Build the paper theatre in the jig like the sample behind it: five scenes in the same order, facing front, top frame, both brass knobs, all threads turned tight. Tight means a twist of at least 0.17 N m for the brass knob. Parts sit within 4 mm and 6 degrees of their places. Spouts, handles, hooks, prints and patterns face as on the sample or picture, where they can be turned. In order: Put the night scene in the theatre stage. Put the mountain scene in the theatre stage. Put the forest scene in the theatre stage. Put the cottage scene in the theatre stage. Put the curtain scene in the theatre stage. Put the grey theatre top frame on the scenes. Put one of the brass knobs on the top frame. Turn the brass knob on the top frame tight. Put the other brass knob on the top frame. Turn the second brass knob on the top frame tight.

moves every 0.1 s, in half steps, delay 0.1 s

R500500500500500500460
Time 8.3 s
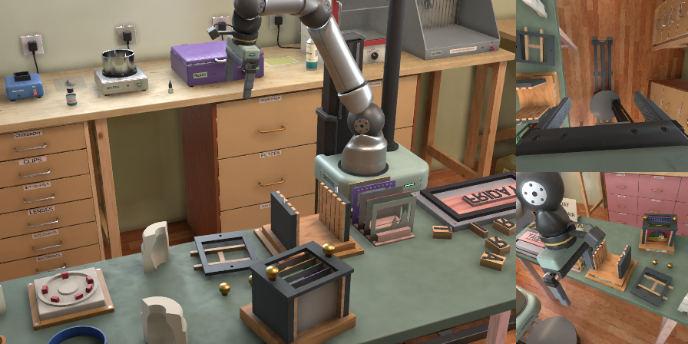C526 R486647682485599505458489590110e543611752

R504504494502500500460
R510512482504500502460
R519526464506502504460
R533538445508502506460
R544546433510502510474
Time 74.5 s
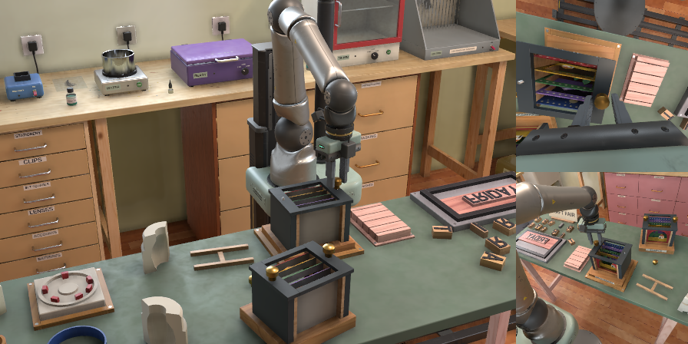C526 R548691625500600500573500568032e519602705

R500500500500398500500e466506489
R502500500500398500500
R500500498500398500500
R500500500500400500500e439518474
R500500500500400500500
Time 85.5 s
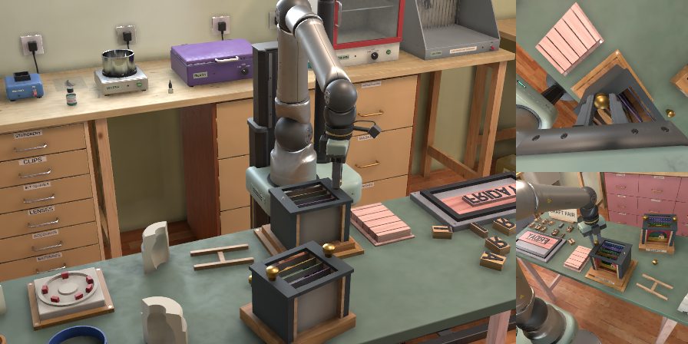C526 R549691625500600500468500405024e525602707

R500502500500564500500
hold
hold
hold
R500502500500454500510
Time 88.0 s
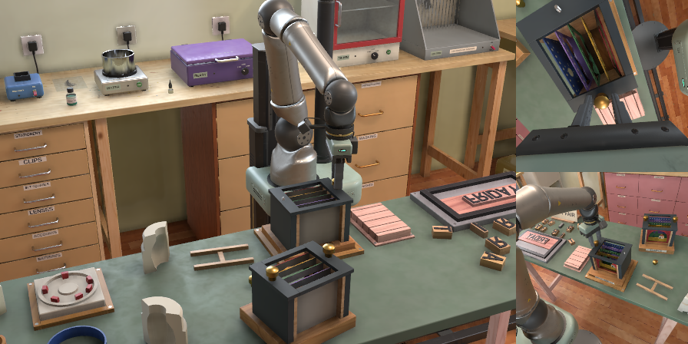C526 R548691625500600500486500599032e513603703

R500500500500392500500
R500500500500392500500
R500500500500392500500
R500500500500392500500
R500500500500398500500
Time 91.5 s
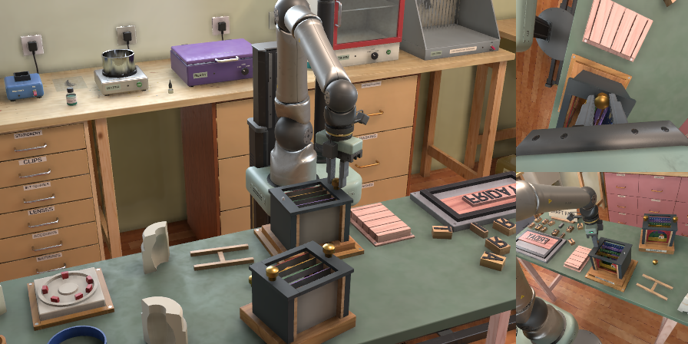C526 R549691625500600500566500425024e524602707

R500502500500610500500
R500502500500610500500
R500502500500608500500
R500502500500608500500
R500502500500602500500
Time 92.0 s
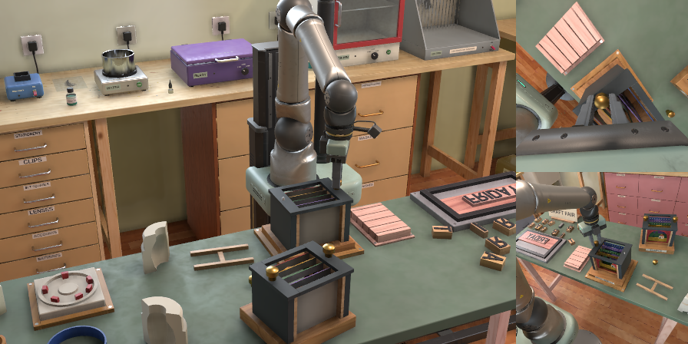C526 R549691625500600500469500405024e525602707

R500502500500564500500
R500502500500522500500
hold
hold
R500502500500456500510e492500498
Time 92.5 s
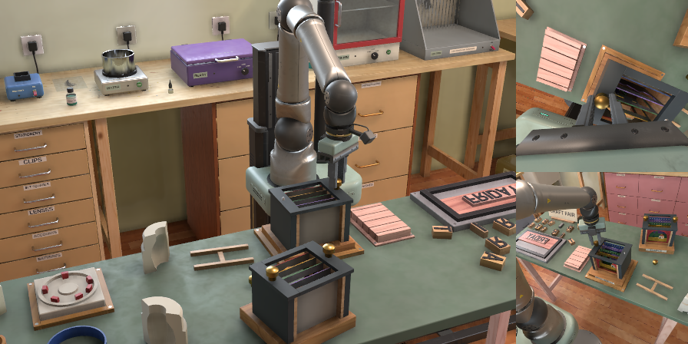C526 R549691625500600500435500424024e526602707

R500502500500414500508
R498502500500400500500
R500500500500398500500
R500498500500398500500
R500500500500398500500
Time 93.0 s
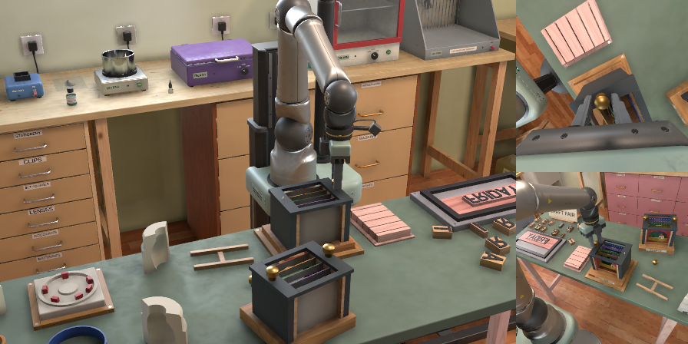C526 R548692625500600500509500400032e524602707

R500500500500398500500
R500500500500400500500e490502498
R500500500500400500500
R500500500500400500500
R502500500500398500500
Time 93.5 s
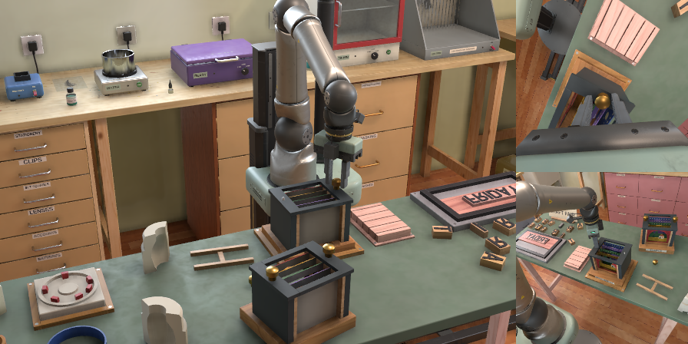C526 R548692625500600500587500451032e523602707

R500500500500398500500
R498500500502400500500
R500500500502400500500e486502494
R500500500500398500500
R500500500500398500500e486500496
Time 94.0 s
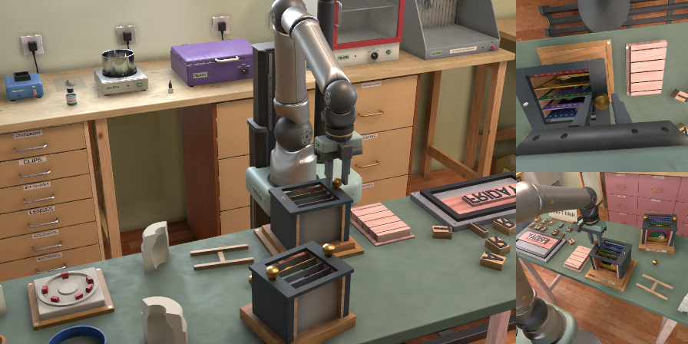C526 R548692625500600500590500544032e521602706

R502500500500400500500
R498500500500400500500e480502495
R500500500500398500500
R500500500500400500500
R500500500500400500500e464508487
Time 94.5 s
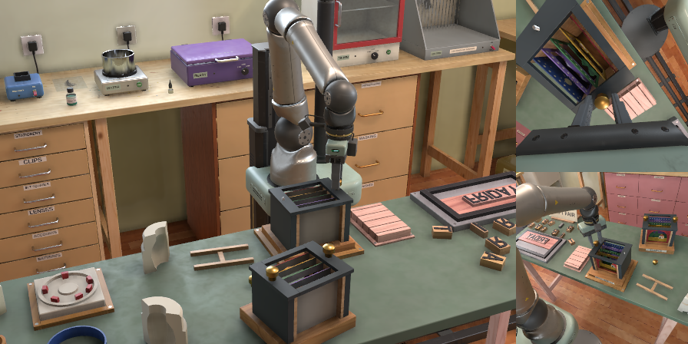C526 R548692625500600500515500599032e516603704

R500500500500400500500
R500500498500398500500
R500500500500398500500
R500500500500400500500
R498500500500408500500
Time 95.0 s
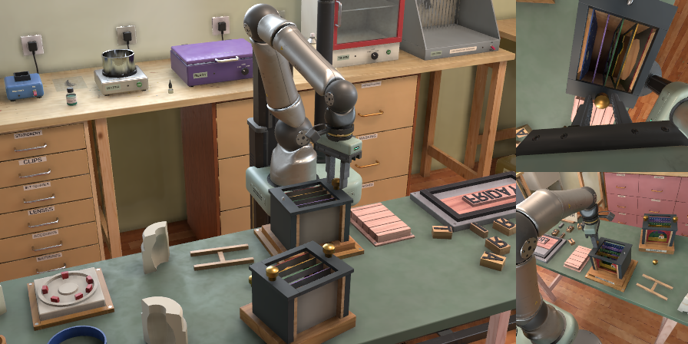C526 R549691625500600500427500568032e503606699

R500500500500442500500
hold
R502500500500498500500
hold
R500500500500500500492
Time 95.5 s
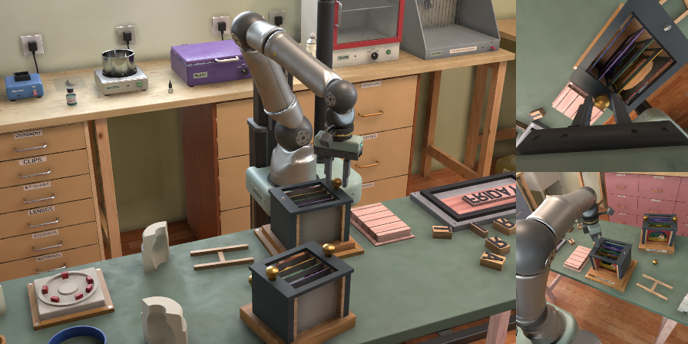C526 R548691625500600500408500539032e495610694

hold
R500500500500500500492
hold
R500500500500508500492
R500500500500548500500
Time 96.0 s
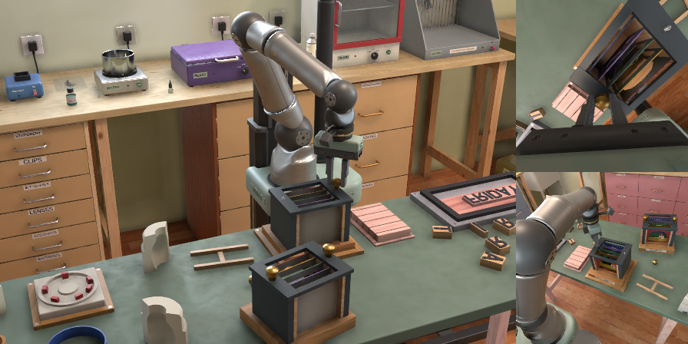C526 R548691625500600500408500539024e495610694

R500502500500588500500
R500502500500606500500
R500502500500608500500
R500502500500608500500
R500502500500610500500
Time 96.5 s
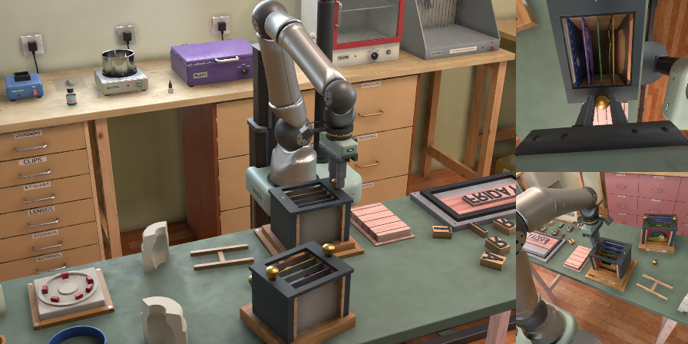C526 R548691625500600500470500595024e509604701

R500502500500610502500e538492515
R500502500500608502500
R500502500500608500500
R500502500500608500500
R500502500500610500500
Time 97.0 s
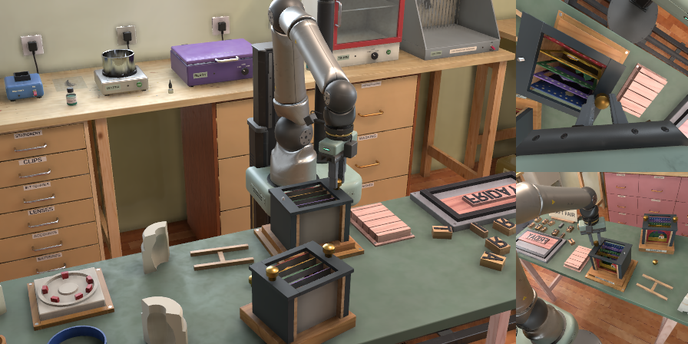C526 R548691625500600500567500574024e520602706

R500502500500610500500
R500502500500608500500
R500502500500608500500
R500502500500610500500e498500498
R500502500500608500500
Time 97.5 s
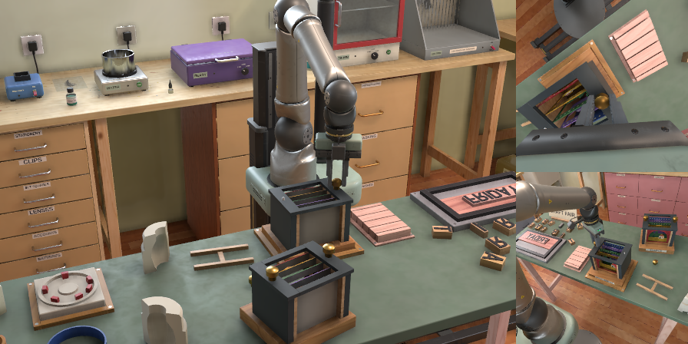C526 R549691625500600500598500479024e523602707

R500502500500608500500
R500502500500610500500
R500502500500610500500
R500502500500610500500
R500502500500608500500
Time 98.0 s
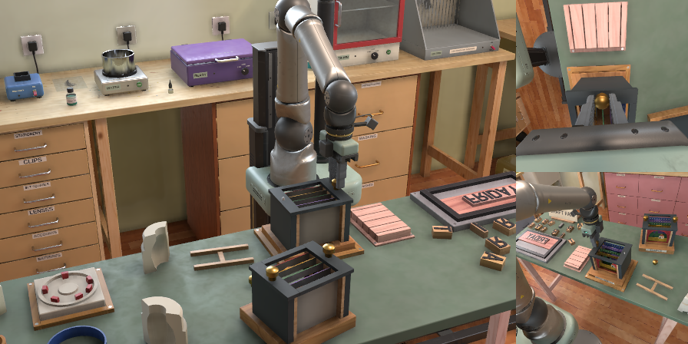C526 R549691625500600500531500405024e524602707

R500502500500608500500
R500502500500610500500
R500502500500602500500
R500502500500562500500
R500502500500522500500
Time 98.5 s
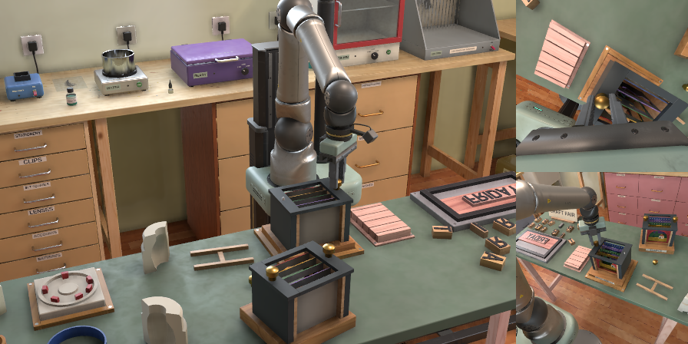C526 R549692625500600500439500421024e525602707

hold
hold
R500502500500454500510
R500502500500410500508
R500502500500396500500e490500498
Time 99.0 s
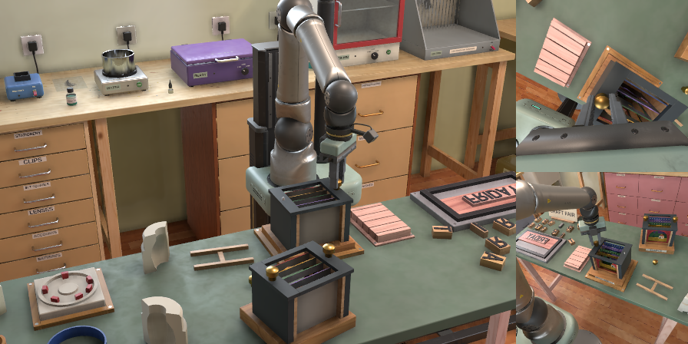C526 R549692625500600500455500411034e525602707

R500500500500396500500
R498500500500396500500
R500500500500394500500
R500500500500396500500
R500500500500396500500
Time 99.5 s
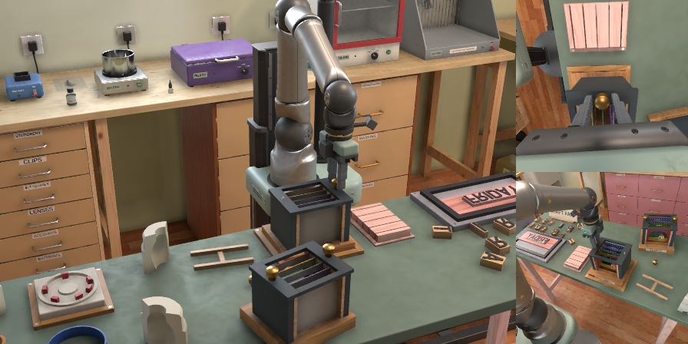C526 R548692625500600500551500414032e524602707

R500500500500396500500
R500500500500396500500e490502496
R500500500500396500500
R500500500500396500500
R502500500500396500500
